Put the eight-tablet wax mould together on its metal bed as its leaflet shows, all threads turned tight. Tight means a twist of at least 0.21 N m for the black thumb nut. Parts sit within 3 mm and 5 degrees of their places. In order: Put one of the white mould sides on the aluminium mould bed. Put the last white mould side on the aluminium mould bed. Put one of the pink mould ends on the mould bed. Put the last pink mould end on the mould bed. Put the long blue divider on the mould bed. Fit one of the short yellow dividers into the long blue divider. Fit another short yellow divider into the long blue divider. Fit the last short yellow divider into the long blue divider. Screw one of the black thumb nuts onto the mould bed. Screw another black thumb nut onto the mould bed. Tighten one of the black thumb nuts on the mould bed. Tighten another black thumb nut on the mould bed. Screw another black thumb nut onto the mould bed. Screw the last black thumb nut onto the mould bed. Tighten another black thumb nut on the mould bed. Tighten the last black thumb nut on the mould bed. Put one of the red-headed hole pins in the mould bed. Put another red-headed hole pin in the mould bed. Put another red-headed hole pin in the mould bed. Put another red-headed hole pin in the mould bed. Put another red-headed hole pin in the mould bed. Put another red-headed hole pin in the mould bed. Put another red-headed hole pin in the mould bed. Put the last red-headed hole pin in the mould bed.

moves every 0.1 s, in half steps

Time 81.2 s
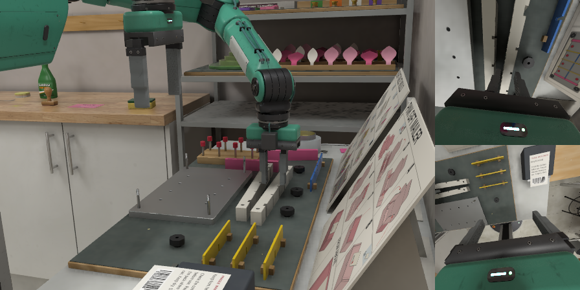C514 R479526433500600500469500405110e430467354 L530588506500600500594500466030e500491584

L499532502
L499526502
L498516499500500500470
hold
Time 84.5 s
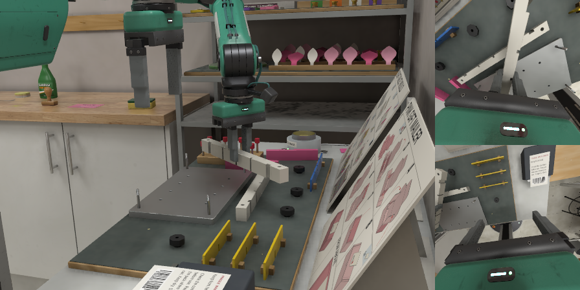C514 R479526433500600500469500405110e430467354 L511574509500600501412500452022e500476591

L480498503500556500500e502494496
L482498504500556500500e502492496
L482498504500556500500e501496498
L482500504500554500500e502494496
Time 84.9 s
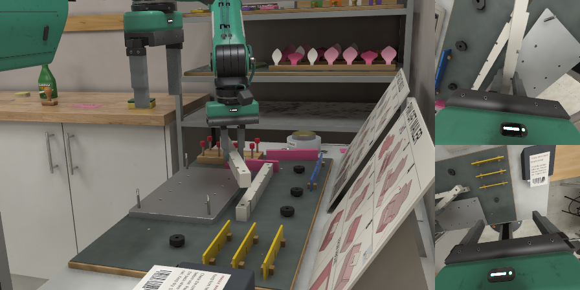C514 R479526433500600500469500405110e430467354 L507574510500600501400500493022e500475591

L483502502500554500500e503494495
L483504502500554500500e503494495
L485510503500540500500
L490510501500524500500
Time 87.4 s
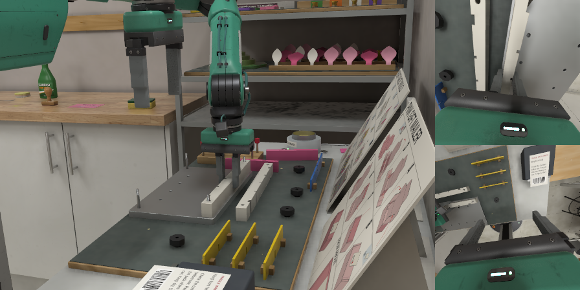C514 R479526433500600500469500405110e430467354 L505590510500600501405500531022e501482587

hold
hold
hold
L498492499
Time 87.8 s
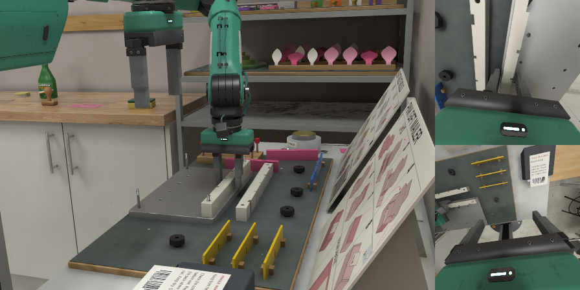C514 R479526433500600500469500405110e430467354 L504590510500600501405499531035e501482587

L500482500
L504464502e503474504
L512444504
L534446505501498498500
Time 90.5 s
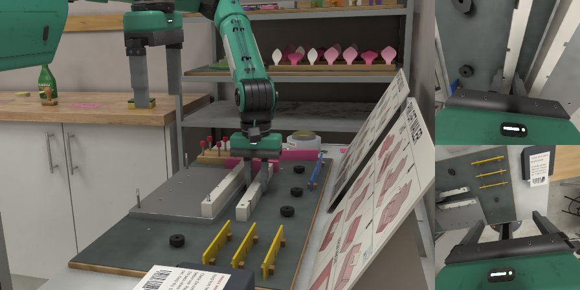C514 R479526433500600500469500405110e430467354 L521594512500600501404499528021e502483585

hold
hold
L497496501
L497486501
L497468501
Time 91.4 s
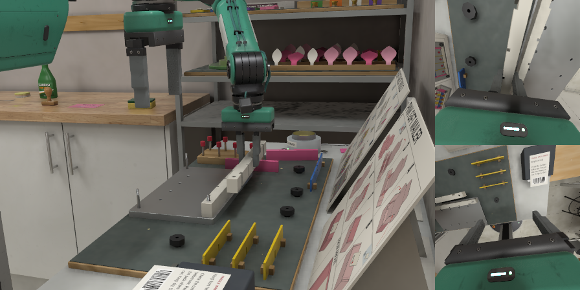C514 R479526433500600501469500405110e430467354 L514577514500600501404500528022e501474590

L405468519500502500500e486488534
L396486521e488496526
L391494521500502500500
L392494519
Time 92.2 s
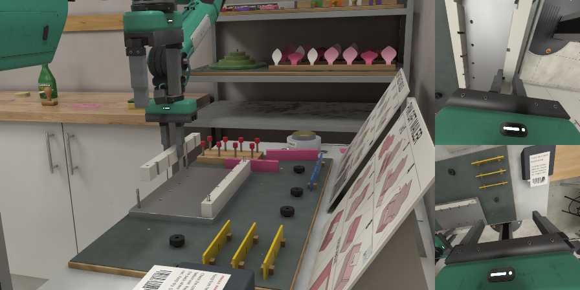C514 R479526433500600500469500405110e430467354 L471574522500600500405500530022e496477601

L455514507e502516492
L478516504e503512490
Le501506494
hold
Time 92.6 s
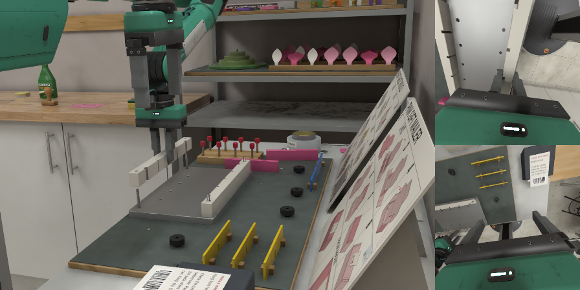C514 R479526433500600500469500405110e430467354 L467577523500600501405500530022e496480600

L498498499
hold
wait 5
L497504501
L498510499501502498500
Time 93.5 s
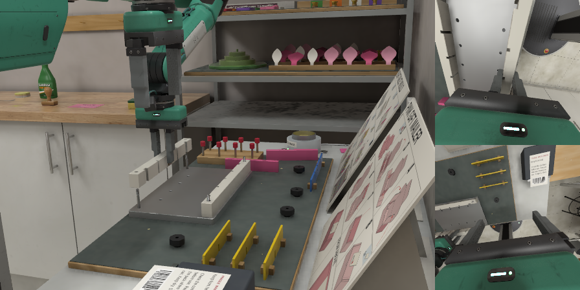C514 R479526433500600500469500405110e430467354 L467578523500600501405500530022e496480599

L496512498
L498512499500500500500
L497516501
L497520501e493526505
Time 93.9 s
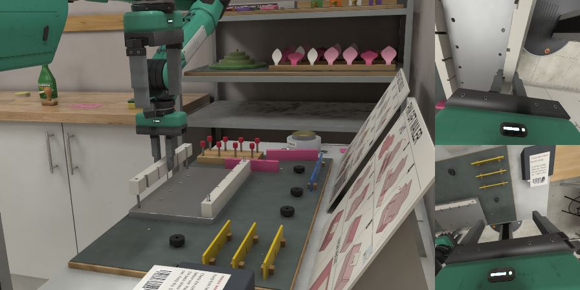C514 R479526433500600500469500405110e430467354 L467582522500600501405500531022e496482598

L497532501e486542509
L497540501
L497534501
L497522501
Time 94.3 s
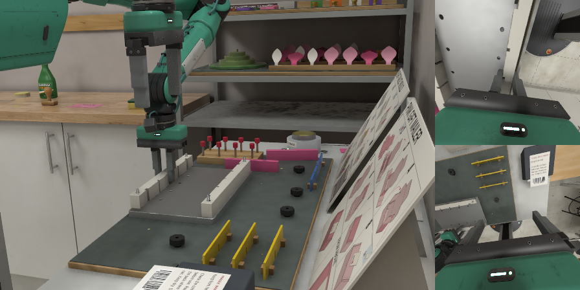C514 R479526433500600500469500405110e430467354 L467590523500600501405500531022e494490599

L497508501
hold
hold
L497500501500500500513
hold
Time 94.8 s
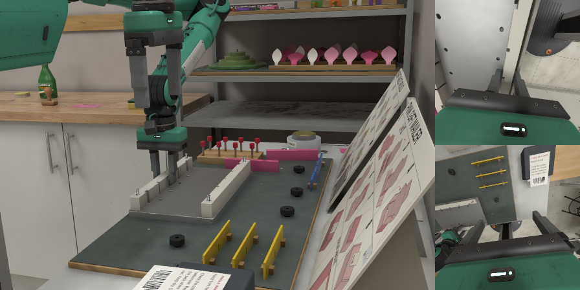C514 R479526433500600500469500405110e430467354 L466590523500600501405500531035e494491599

hold
hold
L500492500
L500480500
L498458499
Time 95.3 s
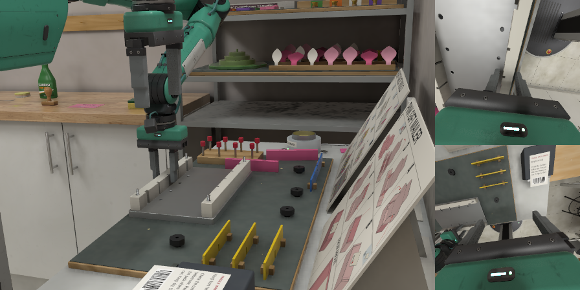C514 R479526433500600500469500405110e430467354 L467589523500600501405500531035e494490599

L497434501
L516432513500508500500
L548452533500524500500
L574474549500534500490
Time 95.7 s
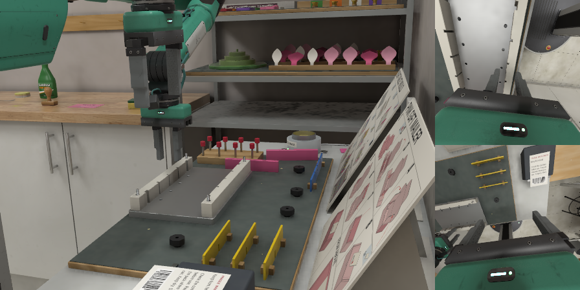C514 R479526433500600501469500405110e430467354 L472576526500600501408500539035e492480606

L586488556500538500500e461468563
L587496558500540500500
L587498558501542498500
L588498557501540498500
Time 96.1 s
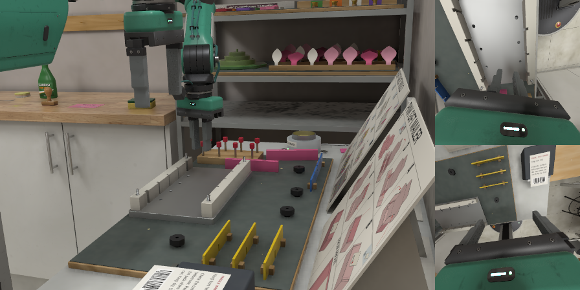C514 R479526433500600500469500405110e430467354 L491575538500600500423500564025e484473618

L588498557501540498500
L588498557500542500500e479498523
L588498557500542500500e484502516
L585498557501540498500
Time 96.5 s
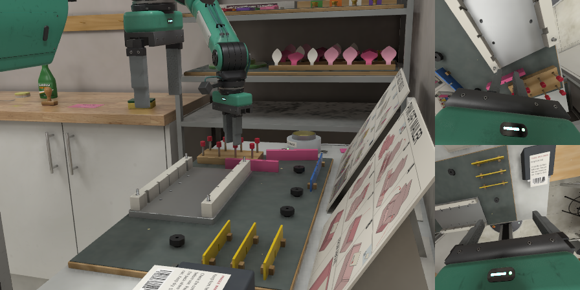C514 R479526433500600500469500405110e430467354 L511575551499600500446499584025e479471624

L588496557501540498500
L588496557501542498500
L588496557501542498500
L586496556500540500500
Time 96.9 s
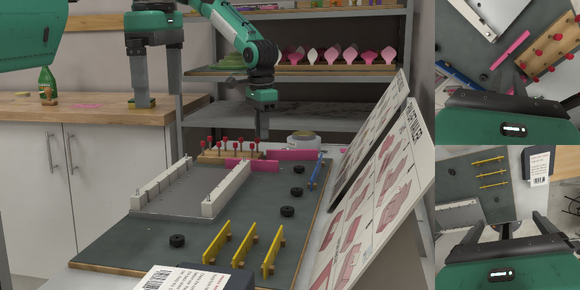C514 R479526433500600500469500405110e430467354 L530575564500600500474499597025e479471624

L586498556500540500500
L586500556501540498500e522504476
L584504555501540498500e529506468
L564518541501532498500
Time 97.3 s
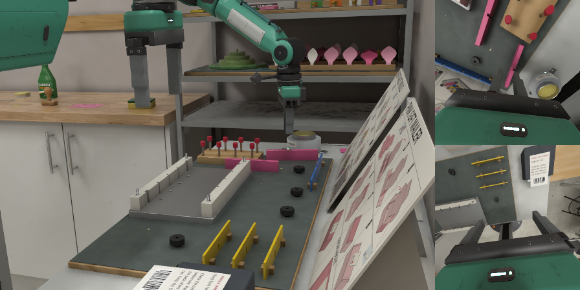C514 R479526433500600500469500405110e430467354 L550575576499600500504500600025e483472620

L533542523501518498500
L510548507
L500536500
L496518498
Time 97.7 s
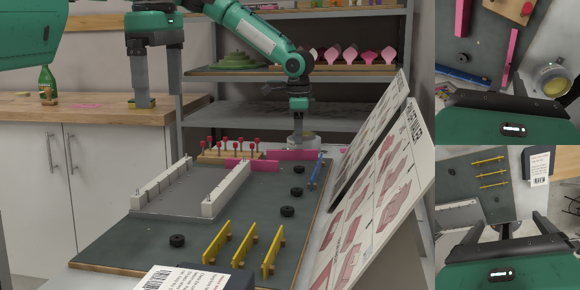C514 R479526433500600500469500405110e430467354 L555584580500600500511500599025e486477616

hold
L496498498
hold
hold
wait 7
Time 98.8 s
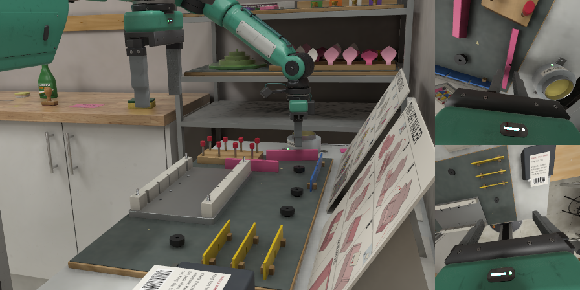C514 R479526433500600500469500405110e430467354 L554585579500600501511499599025e486478615

L495506497
L495516497
L496528500
L496532498
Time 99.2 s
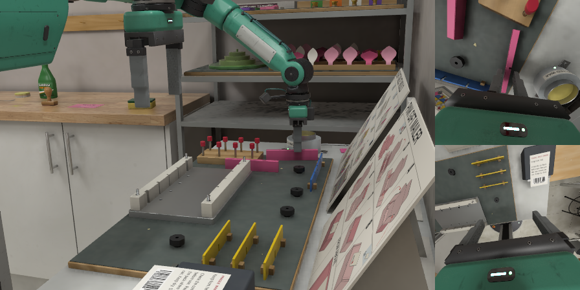C514 R479526433500600500469500405110e430467354 L554590579500600501511499599025e486480614

L496526498
L498514499500500500475
hold
L496500498
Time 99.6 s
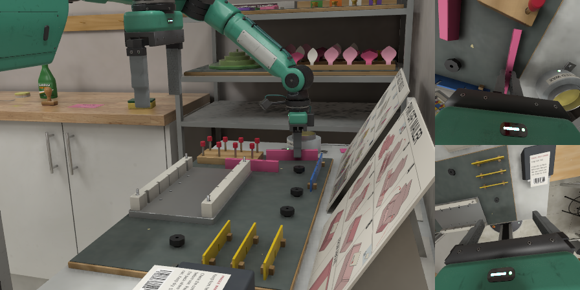C514 R479526433500600500469500405110e430467354 L554594579500600500511500599011e487482613

hold
L498496499
L498486499e505490496
L498470499
L495442497500498500500
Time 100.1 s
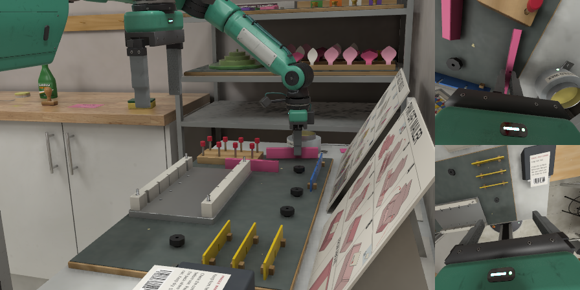C514 R479526433500600500469500405110e430467354 L554591579500600500511500599011e487480613

L490424497500494500500
L478428490500476500500
L467444482500458500500
L460466478500450500500e491476513
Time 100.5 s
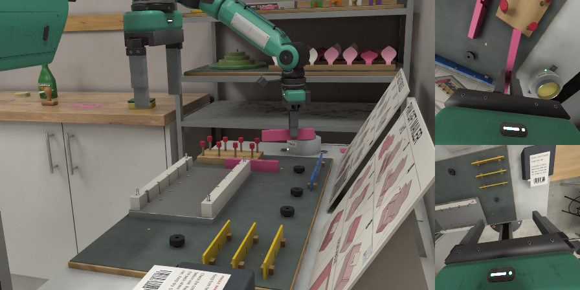C514 R479526433500600500469500405110e430467354 L550577577500600500494500600011e482473620

L458484477500446500500e493486510
L458494477500446500500e493496508
L458496477499446502500e494498506
L456496476499444502500
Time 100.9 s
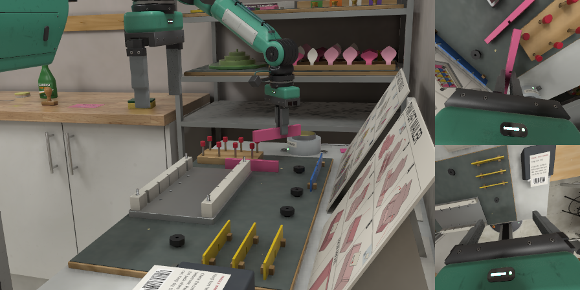C514 R479526433500600500469500405110e430467354 L541575572500600500455500589011e480471623

L455498478500444500500
L455498478500446500500
L456498476500446500500
L458498477500444500500
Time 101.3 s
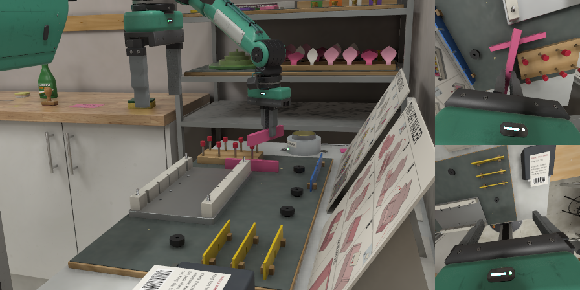C514 R479526433500600500469500405110e430467354 L532575568500600500423500563011e478471625

L457498479500444500500e500500500
L457496479500446500500e500498500
L458496477500446500500
L456498476499446502500
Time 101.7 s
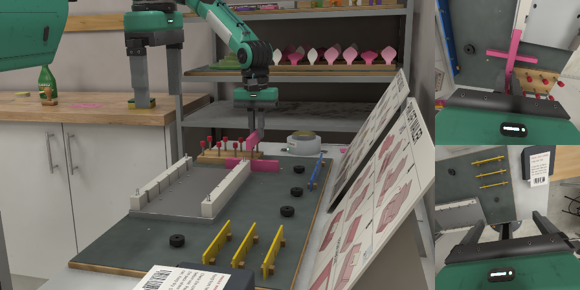C514 R479526433500600500469500405110e430467354 L523575563500600501404500526011e476471627

L456498476499446502500
L457498479500444500500e500502500
L457498479500444500500e505498496
L456498476500444500500e505500496
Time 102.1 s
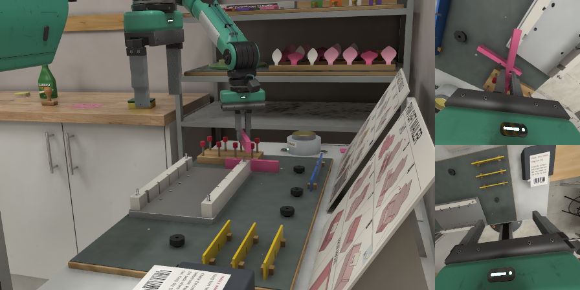C514 R479526433500600500469500405110e430467354 L514575558500600501401500485011e475471627

L456496476500446500500e500506500
L458498477500446500500
L457498479500444500500
L457498479500444500500
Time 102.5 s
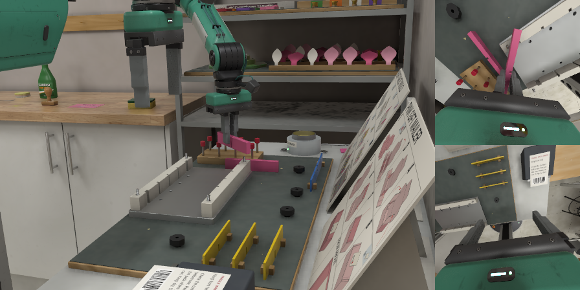C514 R479526433500600500469500405110e430467354 L505575553500600501416500446011e475473627

L458498477500446500500
L456500476500446500500
L456502476500444500500
L458508477500446500500e510512490
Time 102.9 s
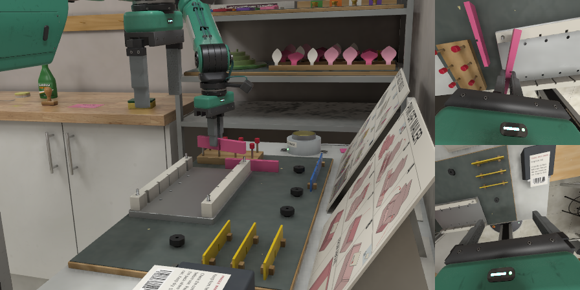C514 R479526433500600500469500405110e430467354 L496576549500600501445501416011e475476627

L460514481500450500500e512514486
L471518487498466499500e511510488
L486518492498484499500e507512492
L495510497500494500500e506508494
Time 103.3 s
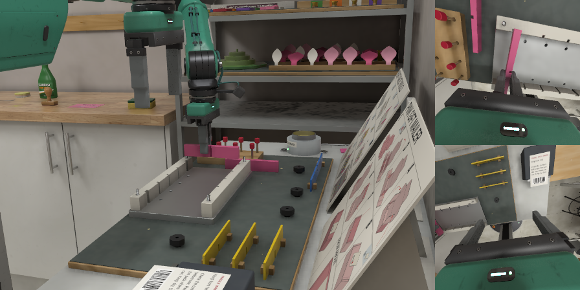C514 R479526433500600500469500405110e430467354 L491579545500600500468500405011e477478625

hold
hold
hold
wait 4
L499504497
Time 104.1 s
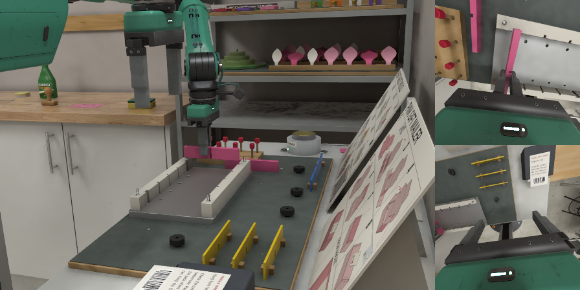C514 R479526433500600500469500405110e430467354 L490580546500600501469500405011e477479625

L499510497
L499512497
L498510499
L497510501
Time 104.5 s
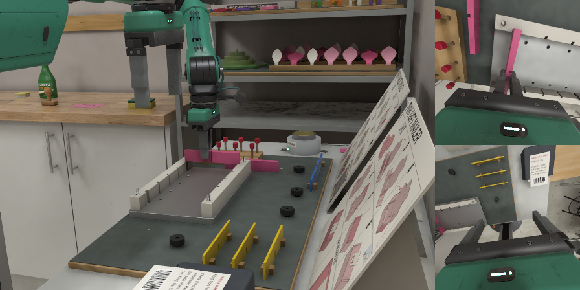C514 R479526433500600500469500405110e430467354 L491583545500600501469501405011e478480623

L497514501
L497522501
L498528499
L498526499
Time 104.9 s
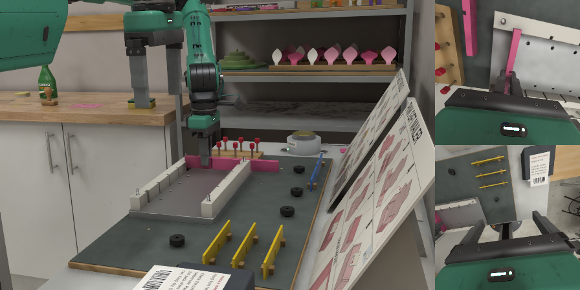C514 R479526433500600500469500405110e430467354 L491588545500600501469501405011e479482622

L498518499
hold
hold
L497500501500500500514
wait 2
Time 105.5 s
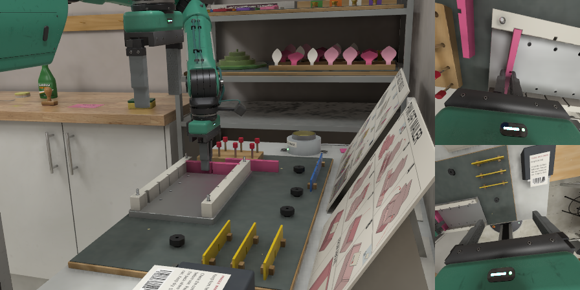C514 R479526433500600500469500405110e430467354 L491590545500600501469500405011e480483621

hold
hold
hold
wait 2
L496496498
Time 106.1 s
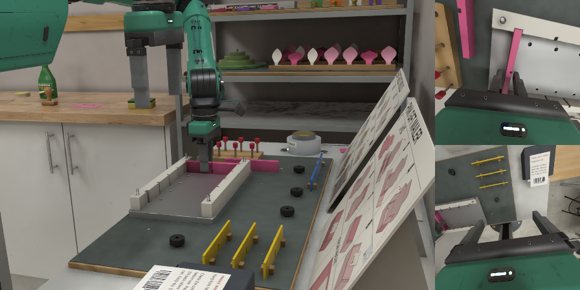C514 R479526433500600500469500405110e430467354 L491590545500600501469500405025e480483621

L496486498
L500470500
L506446506
L519432510e486462522
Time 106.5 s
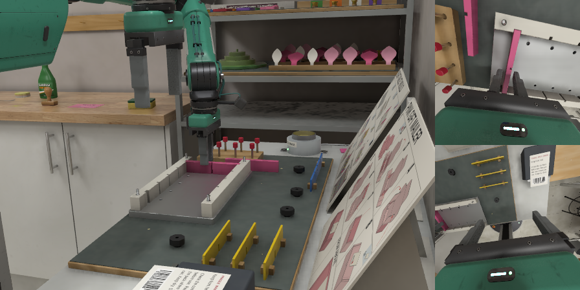C514 R479526433500600500469500405110e430467354 L491584546500600501469500405025e478481624

L547448527
L577476542
L591494550
L588502548
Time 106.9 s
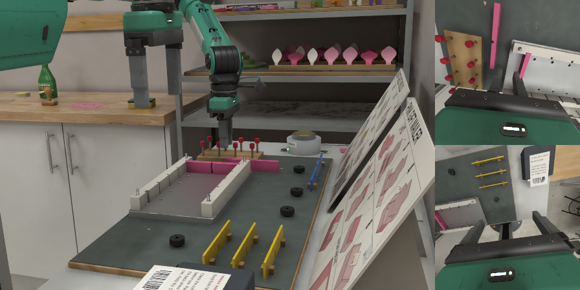C514 R479526433500600500469500405110e430467354 L506577554499600501469500405025e475475627

L564522537
L540538524
L518538510
L504526502e515506485
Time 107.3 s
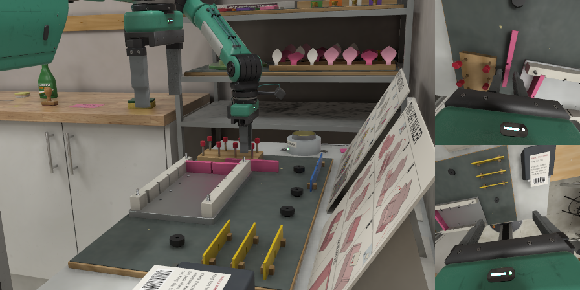C514 R479526433500600500469500405110e430467354 L517584560499600500469500405025e476478626

L496512498
L496500498
hold
hold
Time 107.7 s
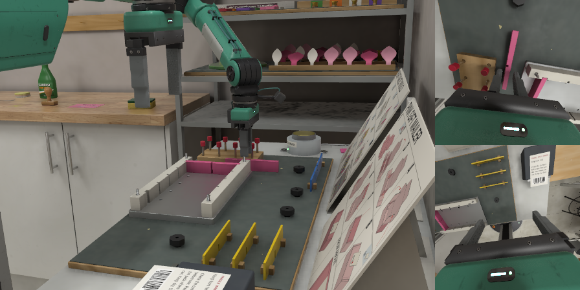C514 R479526433500600500469500405110e430467354 L517586560500600501469500405025e477477625

hold
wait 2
L498506499
L496516498
L496526498
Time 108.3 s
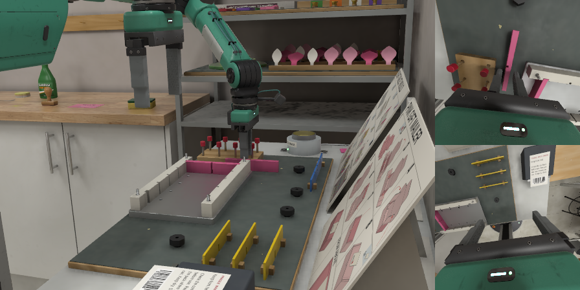C514 R479526433500600500469500405110e430467354 L517588560499600501469500405025e478478624

L498532499
L500526500
L498514499
L498504499
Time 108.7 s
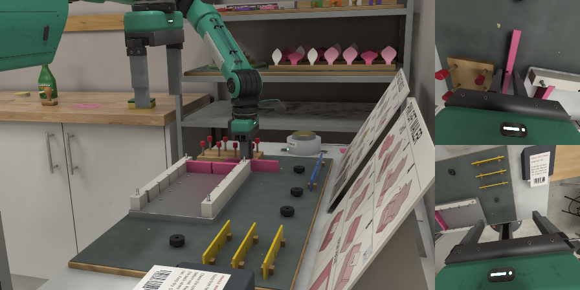C514 R479526433500600500469500405110e430467354 L517593560499600501469500405025e479481622

hold
hold
L496498498500500500475
hold
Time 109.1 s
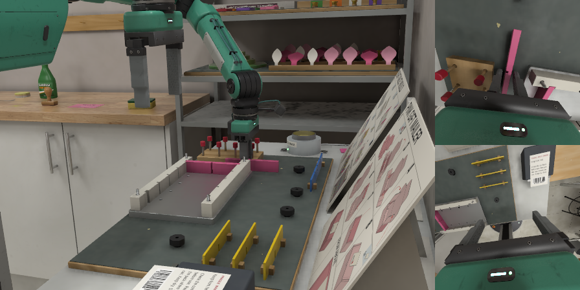C514 R479526433500600500469500405110e430467354 L517594559499600501469500405015e479481622

hold
L497498501
L497496501
L497484501
L498466499
